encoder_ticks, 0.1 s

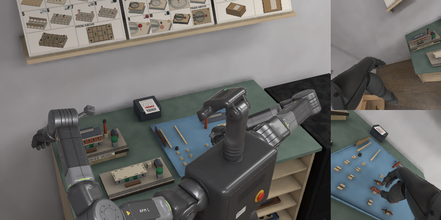R joints 30 89 -66 132 18 -59 93, 333 -391 78, 6 -3 -100, 92 -38 6, 14, tips 15 33 125, 23 61 125, 6 61 125, -10 40 66, -22 39 59. L joints 5 119 25 101 112 -76 23, 380 395 502, 0 0 -100, -100 0 0, 96, tips 15 12 123, 21 -106 124, 4 -106 125, -13 -107 122, -28 -104 102. Torso joints 394. Base. Camera -587 888 1454, 56 -57 -60, -71 -71 1
2393,3066,1302,3554,2257,1372,3111,14,15,33,125,23,61,125,6,61,125,-10,40,66,-22,39,59,2104,3400,2332,3200,3328,1184,2305,96,15,12,123,21,-106,124,4,-106,125,-13,-107,122,-28,-104,102,394,0,0,2048

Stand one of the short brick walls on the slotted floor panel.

2387,3059,1297,3546,2244,1374,3118,14,15,32,125,23,61,125,6,62,126,-10,40,65,-21,39,59,2105,3400,2332,3200,3327,1184,2305,96,15,12,123,21,-106,124,4,-106,125,-13,-107,122,-28,-104,102,394,0,0,2048
